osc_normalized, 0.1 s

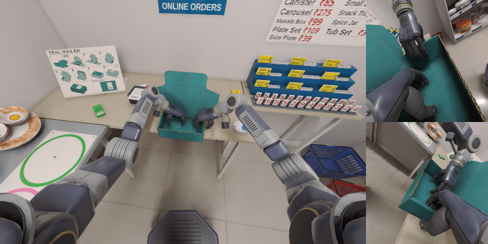R 552 -114 897, 8 -4 -100, 26 97 -2, 36, tips 15 27 124, 21 78 125, 4 79 125, -13 77 122, -28 74 109. L 596 37 867, -7 -2 -100, -9 100 -1, 58, tips 15 -9 124, 21 -82 125, 4 -82 124, -13 -83 122, -27 -86 109. Base. Head 0 50. Camera 106 0 1470, 64 0 -77, 0 -100 0

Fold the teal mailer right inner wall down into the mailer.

[0.005, -0.005, -0.010, 0.010, 0.029, 0.031, 0.39, 0.000, 0.000, 0.000, 0.000, 0.000, 0.000, 0.000, 0.000, 0.000, 0.000, 0.000, 0.000, 0.000, 0.000, 0.000, 0.000, 0.000, 0.000, 0.000, 0.000, 0.000, 0.09, 0.000, 0.000, 0.000, 0.000, 0.000, 0.000, 0.000, 0.000, 0.000, 0.000, 0.000, 0.000, 0.000, 0.000, 0.000, 0.000, 0.000, 0.000, 0.000, 0.000]
